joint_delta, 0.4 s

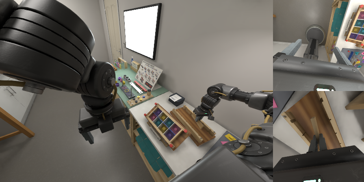R joints 38 87 -57 91 -71 -2 -67, 331 -649 973, 0 1 -100, 35 94 1, 8. L joints 137 -1 -95 120 -58 37 -140, 315 -20 1285, 0 0 -100, 0 -100 0, 110. Torso joints 875. Base. Camera 129 -36 1585, 73 -32 -60, -40 -91 0

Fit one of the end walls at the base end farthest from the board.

R658391455346396465758493 L499500500501500499501500 B500500500
